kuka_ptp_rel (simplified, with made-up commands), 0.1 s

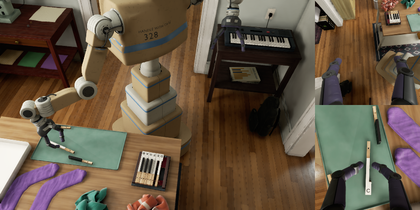R joints 12 25 98 69 15 -107 -50, 97 -637 54, 35 20 -92, 49 -87 0, 20, tips 0 -18 146, 0 18 147. L joints -13 132 26 143 -30 7 -144, 340 234 400, 42 -40 -82, -74 -67 -5, 126, tips 0 75 146, 0 -74 147. Torso joints 508. Base. Camera 946 -661 1149, -52 40 -76, 60 80 0

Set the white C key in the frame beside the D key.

R: PTP_REL {A1 0.04, A2 0.03, A3 0.48, A4 -1.15, A5 -0.17, A6 1.15, A7 -0.28}
R: GRIP(19.7)
